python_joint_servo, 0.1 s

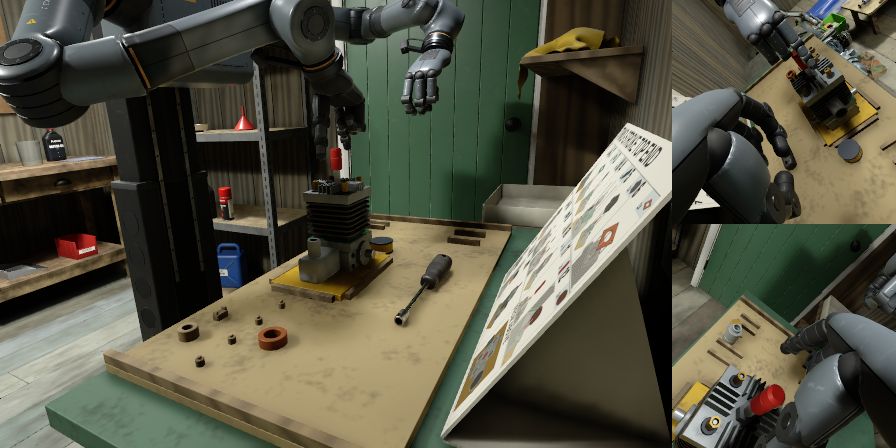R joints 28 40 -36 119 75 -76 -34, 454 -28 240, -1 5 -100, -5 100 5, 70, tips 17 -12 122, 29 104 124, 6 43 74, -13 40 67. L joints 52 76 -54 110 114 -61 -52, 520 195 285, 0 0 -100, -4 100 0, 4, tips 17 -32 108, 25 -61 109, 6 -44 75, -13 -40 67. Torso joints 800. Base. Camera 848 -650 301, -53 81 -26, 84 54 -5
right.servo_j([0.497, 0.700, -0.636, 2.079, 1.313, -1.328, -0.588])
right.gripper.move(0.070)
right.move_thumb(0.017, -0.012, 0.122)
right.move_index(0.029, 0.104, 0.124)
right.move_middle(0.006, 0.043, 0.074)
right.move_ring(-0.013, 0.040, 0.067)
left.servo_j([0.902, 1.333, -0.940, 1.915, 1.991, -1.060, -0.914])
left.gripper.move(0.004)
left.move_thumb(0.017, -0.032, 0.108)
left.move_index(0.025, -0.061, 0.109)
left.move_middle(0.006, -0.044, 0.075)
left.move_ring(-0.013, -0.040, 0.067)
torso.move(0.800)
base.move(0.000, 0.000, 0.000)

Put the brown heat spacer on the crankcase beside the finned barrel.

right.servo_j([0.513, 0.697, -0.630, 2.050, 1.328, -1.332, -0.605])
right.gripper.move(0.060)
right.move_thumb(0.017, -0.002, 0.124)
right.move_index(0.029, 0.100, 0.125)
left.servo_j([0.902, 1.332, -0.940, 1.913, 1.991, -1.060, -0.915])
left.move_ring(-0.013, -0.040, 0.066)
